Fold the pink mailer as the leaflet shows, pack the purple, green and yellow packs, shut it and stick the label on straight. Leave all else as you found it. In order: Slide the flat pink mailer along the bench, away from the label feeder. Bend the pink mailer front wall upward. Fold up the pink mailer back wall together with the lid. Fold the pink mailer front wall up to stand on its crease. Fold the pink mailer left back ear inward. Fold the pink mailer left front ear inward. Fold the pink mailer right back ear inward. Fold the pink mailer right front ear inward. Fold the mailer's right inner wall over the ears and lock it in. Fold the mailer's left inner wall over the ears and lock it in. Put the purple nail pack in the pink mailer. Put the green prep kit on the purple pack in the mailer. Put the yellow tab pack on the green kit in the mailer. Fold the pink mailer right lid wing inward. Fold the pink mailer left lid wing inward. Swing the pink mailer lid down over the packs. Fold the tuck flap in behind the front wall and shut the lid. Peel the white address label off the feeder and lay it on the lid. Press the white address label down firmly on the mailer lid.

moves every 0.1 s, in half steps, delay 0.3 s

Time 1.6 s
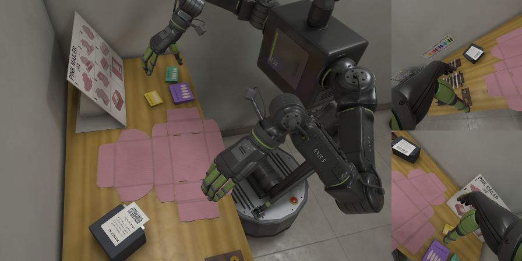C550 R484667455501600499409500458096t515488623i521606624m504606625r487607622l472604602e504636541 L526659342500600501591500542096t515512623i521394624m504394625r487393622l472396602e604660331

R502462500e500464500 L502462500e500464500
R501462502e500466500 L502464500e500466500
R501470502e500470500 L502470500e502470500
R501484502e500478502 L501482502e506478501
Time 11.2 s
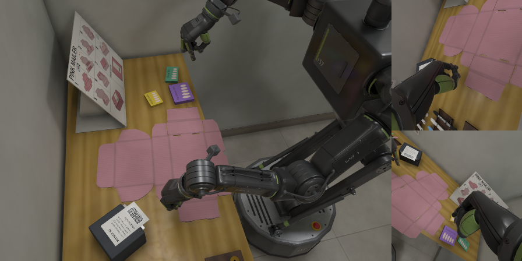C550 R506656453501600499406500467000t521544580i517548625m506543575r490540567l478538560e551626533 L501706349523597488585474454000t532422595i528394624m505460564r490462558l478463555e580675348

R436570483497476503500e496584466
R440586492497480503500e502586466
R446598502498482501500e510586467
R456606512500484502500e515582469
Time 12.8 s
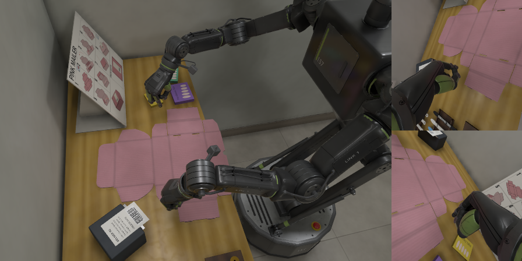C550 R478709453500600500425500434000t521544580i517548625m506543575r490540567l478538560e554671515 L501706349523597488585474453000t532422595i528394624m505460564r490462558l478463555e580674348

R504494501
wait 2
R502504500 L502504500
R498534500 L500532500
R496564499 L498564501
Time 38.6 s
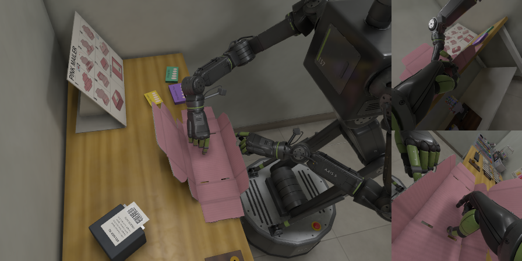C550 R516728420499600500518500402039t514509624i515584626m506544571r490540563l479540557e558683498 L554729417451584523576554463000t532422595i529398624m505460564r490462558l478463554e650699342

L461508493i498487496
L476510497i498487496
Rl500499501 Li498487495
Li498489496
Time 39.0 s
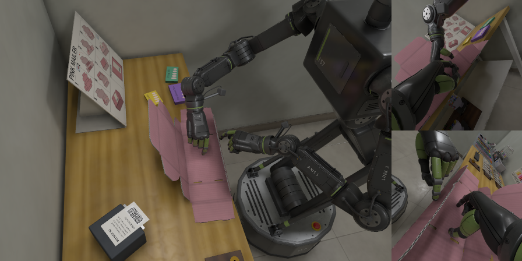C550 R516728420499600500518500402042t510507624i515585626m506543572r490540564l479540558e558683498 L545727415463591518582541460000t532422595i529399623m505460564r490462558l478463554e631696337

Li498491496
Li499492497
hold
Li499499500
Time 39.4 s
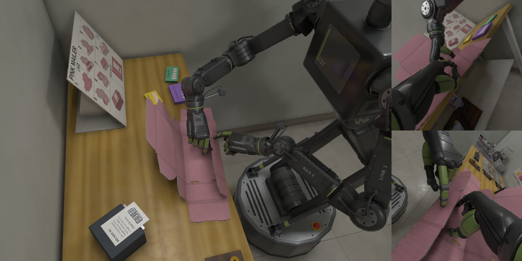C550 R516728420499600500518500402042t511507624i515585626m506543573r490540564l479539558e558683498 L543728414463591518582541460000t532422595i528387620m505460564r490462558l478463554e630696337

Li499501500
Li500503501
hold
Li500504502
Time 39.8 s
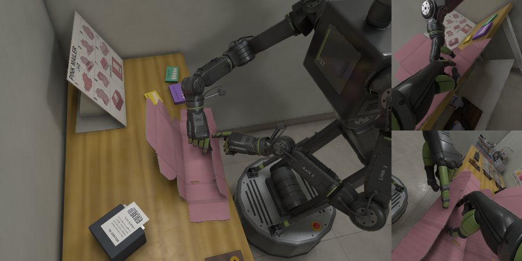C550 R516728420499600500518500402042t512507624i515585626m506543573r490540564l479539559e558683498 L542728414463591518582541460000t532422595i528381618m505460564r490462558l478463554e630696337

L498502501499500498500i499505503
Li499506503
Li500504502
Li500505502
L502502500i499506503
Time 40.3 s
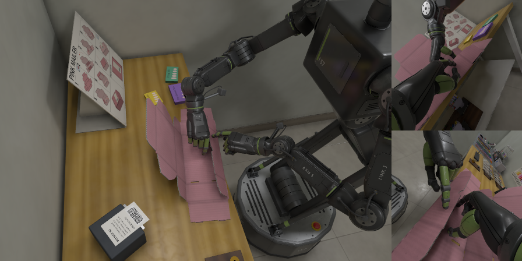C550 R516728420499600500518500402042t512507624i515585626m506543573r490540564l479539559e558683498 L542728414463591518582541460000t532422595i529383619m505460564r490462558l478463554e630696337

L517478498497502495500i499507503
L535446492496506491500i499507503
L527428471493510486500
L508426446492512482500i499503501
L495442423491508484500i499503500
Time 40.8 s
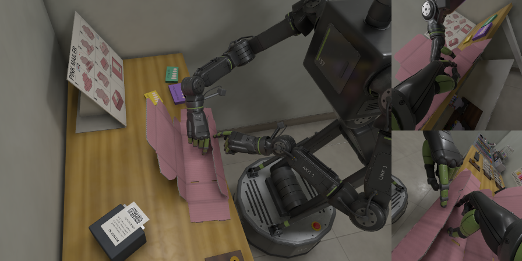C550 R516728420499600500518500402042t512507624i515585626m506543573r490540564l479539559e558683498 L544726414464592518582540459000t532422595i529388621m505460564r490462558l478463554e629696336

L491462408493504486500i500498499
L490474401493502488500
L488476401493500488500i501496499e510414439
L488474403494500488500i500498499
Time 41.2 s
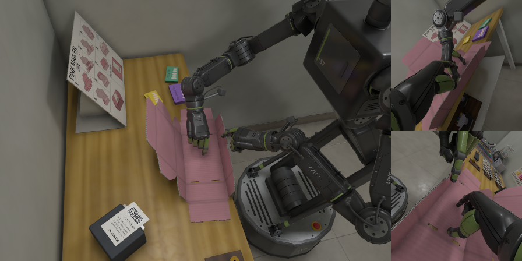C550 R516728420499600500518500402042t513507624i515585626m506543573r490540564l479539559e558683498 L547712402476596514583528452000t532422595i528394623m505460564r490462558l478463554e623683322

L487476405494500488500
L492484437
L499492479499500498500
hold
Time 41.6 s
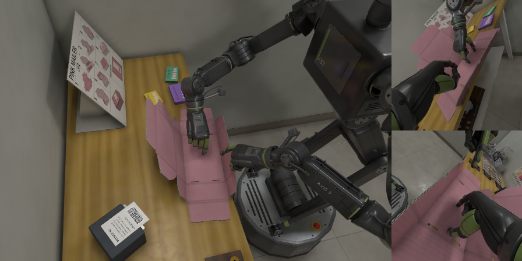C550 R516728420499600500518500402042t513507624i515585626m506543573r490540564l479539559e558683498 L544707380484598509585518450000t532422595i529391622m505460564r490462558l478463554e625665309

L501498504
hold
L500498502
hold
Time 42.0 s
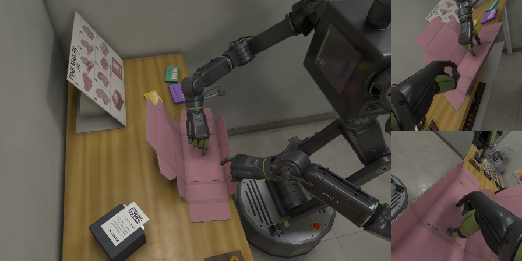C550 R516728420499600500518500402042t513507624i515585626m506543573r490540564l479539559e558683498 L543705371488599507585514450000t532422595i529390621m505460564r490462558l478463554e627659306

R505508505
R509506506500498498500
R519506508498486500500
R526506510498476500500
R530506511500474498500t504500501i500501500m500500502r500500502l500500501
R526506510499478498500t505499501
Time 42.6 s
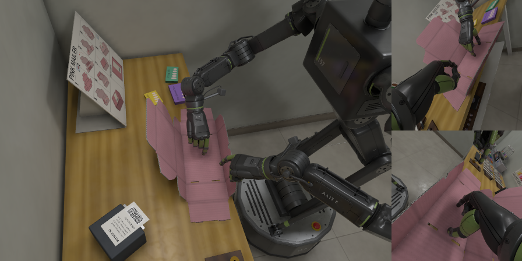C550 R517728420499600500520500402042t512507624i514586626m506543573r490540564l479539559e558683498 L543705371488599507585514450000t532422595i529390621m505460564r490462558l478463554e627659306

R517508508t506500501i500501500
R509510506t507501501
Rt508501501
R504510507t509502501
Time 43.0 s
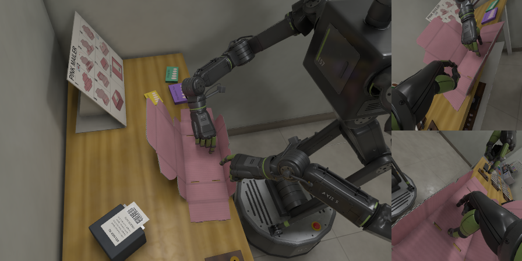C550 R521728421499600499536500407044t510506624i515586626m506543574r490540566l478539559e558682498 L543705371488599507585514450000t532422595i529390621m505460564r490462558l478463554e627659306

Rt510502500
Rt511502500
Rt511502500 Lt500501500
Rt510502500 Lt500512512i497501501m500500501r500500501
Rt509502500 Lt495540529i492502502m500499505r500500502l501500501
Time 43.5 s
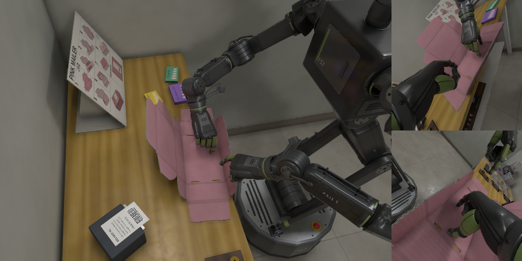C550 R521728421499600500537500407044t511506624i515587626m506543575r490540566l478539560e558682498 L543705371488599507585514450000t532422595i529390621m505460564r490462558l478463554e627659306

Rt508502500 Lt490567530i492503502m501499506r500499505l501500502
Ri501500500 Lt487573517i492504502m501498508l501499504
Rt505502501 Lt487552503i494503501
Rt504502501 Lt491529496m500498504r500500502
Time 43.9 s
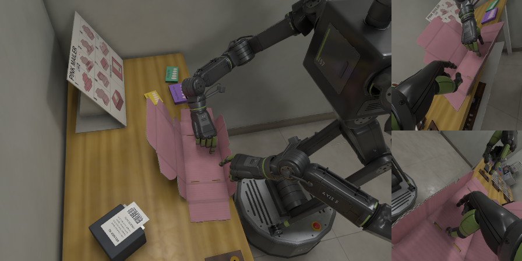C550 R521728421499600500537500407044t517507624i515587626m506543575r490540566l478539560e558682498 L543705372488599507585514450004t531444615i523391622m505460567r490462560l478463555e627659306

Rt502502501 Lt495513497m500498502r500500502
Li499500500l500499501
R506506501499502498500t501501500 L497502487505498497500t499489501i499509502r500499502l500499502
R510492492499506498500 L487512452514494493500t500487501i499511501
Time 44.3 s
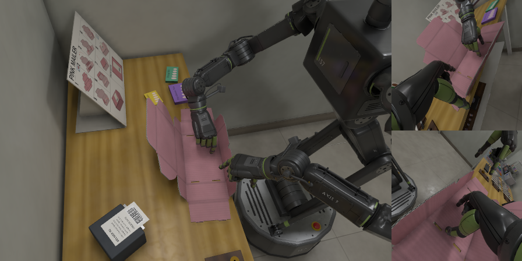C550 R521728421499600500537500407043t519507624i515587626m506543575r490540566l478539560e558682498 L543705371488599507585514450067t516508624i516394624m506457573r490461564l479462558e627659306

R518484475499512498500t500501500 L480518419522492493500t500487501i500512501r500499501
R524484456498520500500t498500500 L476518406526490494500t500493500i500511500
R529494447500524500500t496499500 L481514422522490495500i500505500
R530498443500524500500 L491504461511494496500t500498498i500505500
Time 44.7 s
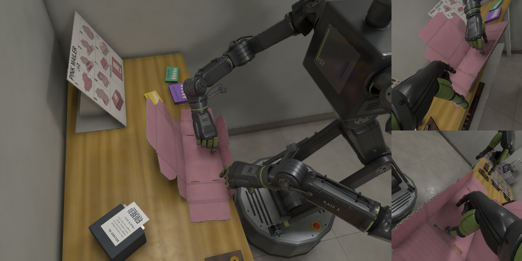C550 R523728419500600500534500406042t519508625i515587626m506543575r490540566l478539560e558683498 L541707365491599514587515453056t515502624i515404625m506456574r490460566l478461560e629657305

R529498445500524500500 L497498493t500497500i500509500r500500499l501500499
R530498451500522500500 L501498504500500500500t500499500i500501500r500499500l501500500
R529500462500516500500 Lt500499500i500499500r500499500
R530498486500502500500 Lt500499500r500500501
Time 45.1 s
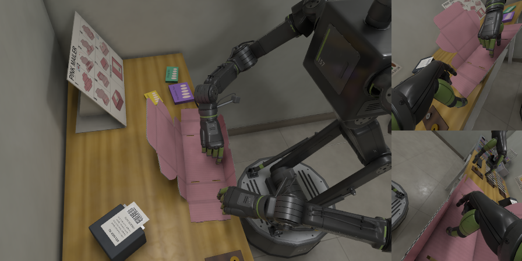C550 R529727407500600500517500402043t516507625i515587626m506543575r490540566l478539560e560686494 L537710351493596526590517460046t515495624i515413625m506456574r490460566l478461560e632653303

R529498507500492500500
R527498516500488502500
R529498517498486501500
R529498515498486500500 Lr500500499
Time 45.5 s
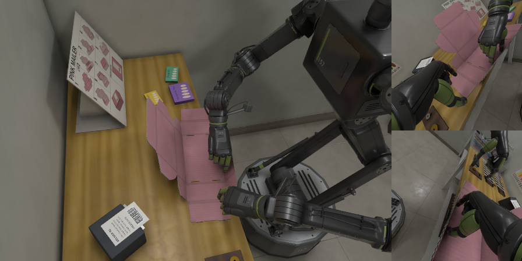C550 R535727401500600500510500401043t515507625i515587626m506543575r490540566l478539560e562688490 L537710351493596526590517460044t515494625i515414625m506456574r490460566l479461560e632654303

R514498520500490498500
R479498536500494500500
R448496549500498500500
R434494555
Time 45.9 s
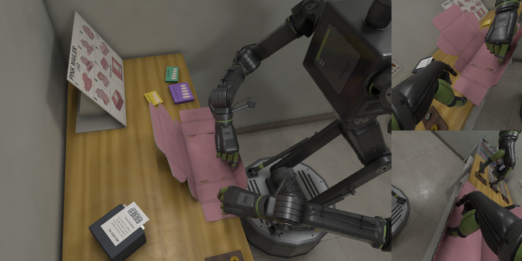C550 R541727404500600500520500402043t515507625i515587626m506543575r490540566l478539560e564689493 L537710351493596526590517460043t515493625i515414625m506456574r490460566l479461560e632654303

R434494555
R438496554
R448504546
R471518526
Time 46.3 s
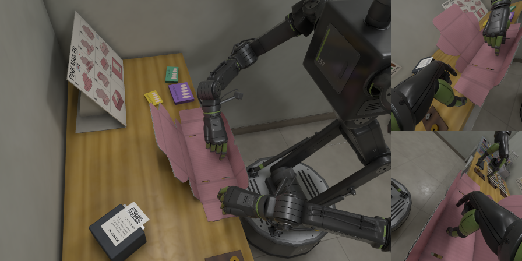C550 R529726414500600500521500402043t515507625i515587626m506543575r490540566l478539560e561686498 L537710352493596526590517460043t515493625i515414625m506456574r490460566l479461560e632654303

R490524510
R500514502
hold
hold
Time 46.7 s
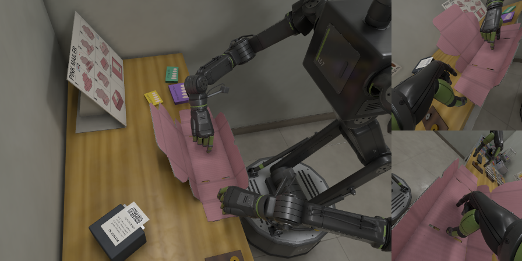C550 R520728422500600500521500402044t515506624i515587626m506543575r490540566l478539560e559683501 L537710351493596526590517460043t515493625i515414625m506456574r490460566l479461560e632654303

Rt498501500
Ri499500500
hold
L501496502
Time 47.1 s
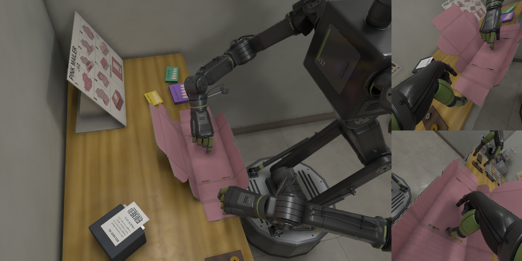C550 R520728422500600500521500402044t516506624i516587625m506543575r490540566l478539560e559683501 L538710351493596526590517460043t515493625i515414625m506456574r490460566l479461560e632654303

Rt497501500 L501496504
Rt497502500
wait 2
R501512504 L463520502
R501514504 L424542501499500498500
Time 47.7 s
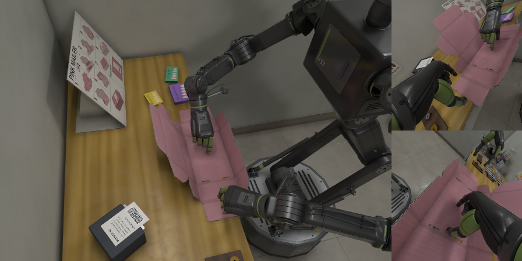C550 R520728422500600500521500402044t516506624i515587625m506543575r490540566l478539560e559683501 L538710352493596526590517460043t515493625i515414625m506456574r490460566l479461560e632654303

L411554502497494495500
Rt497502500i500499500 L417554505497488493500
L433546522497488495500
L452534538497492497500
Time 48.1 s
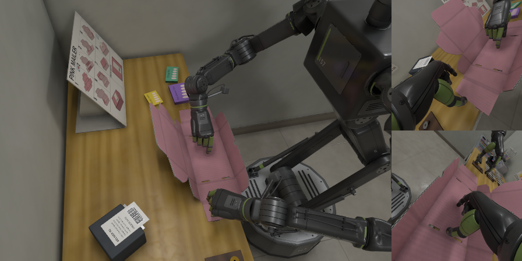C550 R520728422500600500521500402044t515506624i515587625m506543575r490540566l478539560e559683501 L527716352494597526591516461043t515493625i515414625m506456574r490460566l479461560e624660307

L479514546
Rt496503500i500499500 L505498550
L527484541500498502500
L544474531
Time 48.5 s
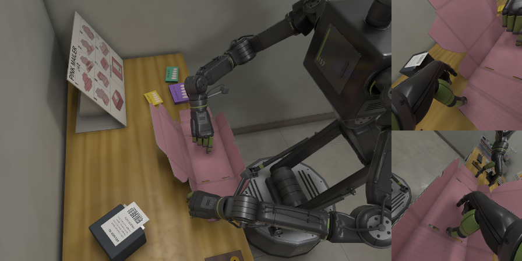C550 R520728422500600500521500402044t516506624i515587625m506543575r490540566l478539560e559683501 L514725358496597524593512466043t515493625i515413625m506456574r490460566l479461560e610668315

R501514502498498500500 L546472531
L540474542
Rt497503500 L527480553e502500499
R501514504 L514484563
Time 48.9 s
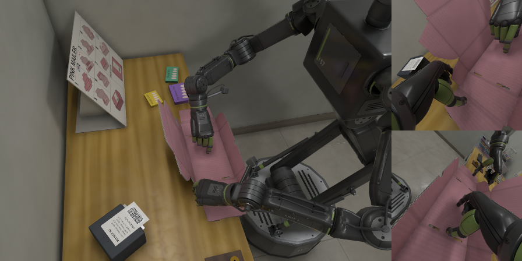C550 R520728422500600500521500402044t516506624i515587625m506543575r490540566l478539560e559683501 L521722366495597523594512467043t515493625i515413625m506456574r490460566l479461560e613669314

L495492565
Rt498504500 L479502563
L465512555i502498500
L458516542
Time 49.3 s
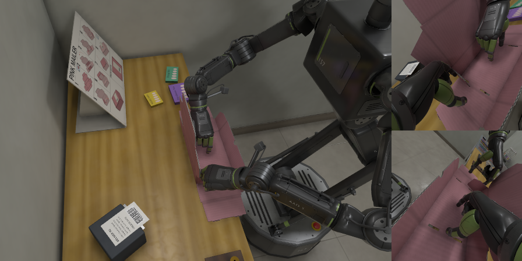C550 R520728421500600500521500402044t516506624i515587625m506543575r490540566l478539560e559683501 L526718377496597523594512468043t515493625i514414625m506456574r490460566l479461560e614669314

Rt499503500 L473512520i501498500
L490504506i500498500
Rt499503501 Li500498500
hold
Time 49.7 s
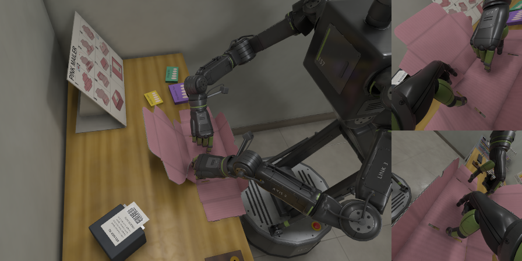C550 R520728422500600500521500402044t516507624i515587625m506543575r490540566l478539560e559683501 L519721387496597524594512467043t515493625i516414625m506456574r490460566l479461560e606674322

Rt500503501i500498501 Li499498500
hold
hold
hold
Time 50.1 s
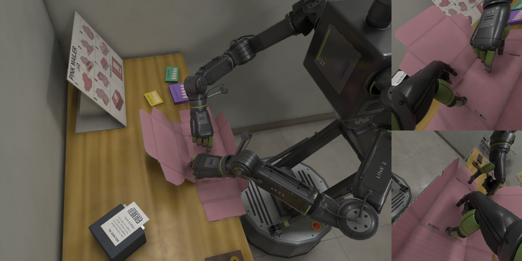C550 R520728422500600500521500402044t517507624i515587625m506543575r490540566l478539560e559683501 L519721387496597524594512467043t515493625i516413625m506456574r490460566l479461560e605675323

Rt500503500
Ri499499499
hold
Li499500500
Rt500503500
hold
Ri501500500
hold
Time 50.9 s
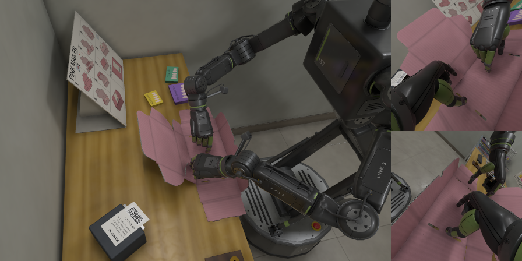C550 R519728422500600500521501402043t517507624i514586625m506543575r490540566l478539560e559683501 L518721387496597524594512467043t515493625i515413626m506456574r490460566l479461560e605675323

Ri501501500
R502498500500500500500 Li500500499
Rt500504501
Rt499501501 Li501500500
Rt498498500 Li501499500
hold
Rt498498499
